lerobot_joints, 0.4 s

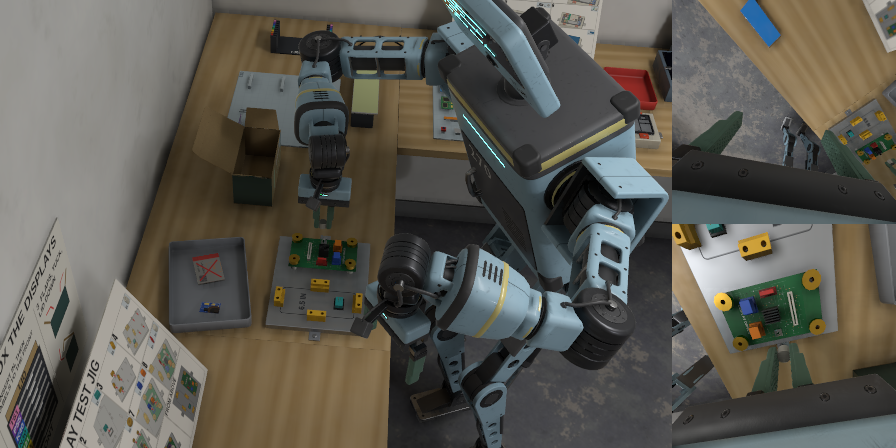R joints 100 40 -90 116 -101 88 12, 422 -152 84, 0 -1 -100, 90 -44 0, 16. L joints 128 55 -88 89 100 -105 45, 513 361 305, 0 0 -100, 17 -98 0, 110. Torso joints 448. Base. Camera 958 1077 1430, -30 -64 -71, -93 38 5
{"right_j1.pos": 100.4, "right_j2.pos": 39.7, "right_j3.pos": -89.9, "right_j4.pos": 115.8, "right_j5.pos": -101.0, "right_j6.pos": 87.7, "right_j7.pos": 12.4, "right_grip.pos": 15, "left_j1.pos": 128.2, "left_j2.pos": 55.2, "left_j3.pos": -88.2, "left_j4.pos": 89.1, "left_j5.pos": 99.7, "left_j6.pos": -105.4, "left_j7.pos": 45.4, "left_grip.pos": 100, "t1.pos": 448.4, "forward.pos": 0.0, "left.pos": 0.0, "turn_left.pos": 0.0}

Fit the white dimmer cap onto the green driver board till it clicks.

{"right_j1.pos": 99.2, "right_j2.pos": 36.8, "right_j3.pos": -90.5, "right_j4.pos": 113.6, "right_j5.pos": -102.6, "right_j6.pos": 86.8, "right_j7.pos": 13.3, "right_grip.pos": 0, "left_j1.pos": 128.2, "left_j2.pos": 55.2, "left_j3.pos": -88.2, "left_j4.pos": 89.2, "left_j5.pos": 99.7, "left_j6.pos": -105.4, "left_j7.pos": 45.4, "left_grip.pos": 100, "t1.pos": 448.4, "forward.pos": 0.0, "left.pos": 0.0, "turn_left.pos": 0.0}
